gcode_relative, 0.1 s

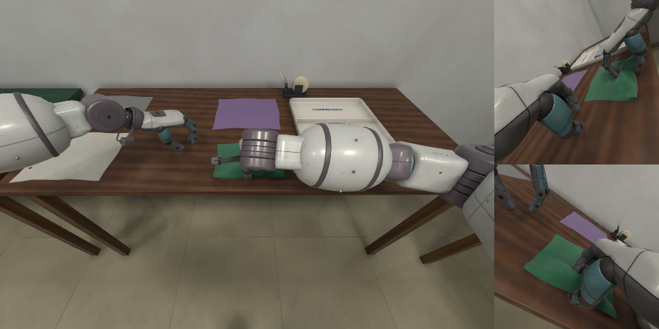R 656 -1 822, 7 1 -100, 100 1 7, 44, tips 21 27 153, 30 91 154, 6 92 154. L 735 218 868, 17 -20 -97, -62 74 -26, 26, tips 21 -35 153, 30 -81 155, 6 -81 155. Base. Head 0 49. Camera 232 0 1321, 66 0 -75, 0 -100 0

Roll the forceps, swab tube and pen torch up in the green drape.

T1 G91 G1 X0.5 Y-1.1 Z0.7 A0.0 B0.0 C1.4 S27.7
T2 G91 G1 X0.0 Y0.0 Z0.0 A0.0 B0.0 C0.0 S25.5
